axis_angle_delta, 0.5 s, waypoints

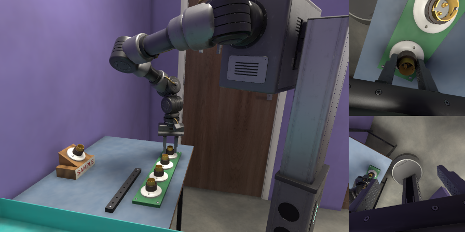R 453 -239 485, 0 0 -100, -26 -97 0, 110. L 387 114 44, 1 0 -100, 68 73 1, 36. Camera -242 795 453, 65 -72 -26, -74 -68 4

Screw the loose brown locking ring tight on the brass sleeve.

right position: 0.0 0.0 0.0
left position: -0.1 0.0 0.0; rotation: 0.00 0.01 -1.00 26.1; gripper: 2.6
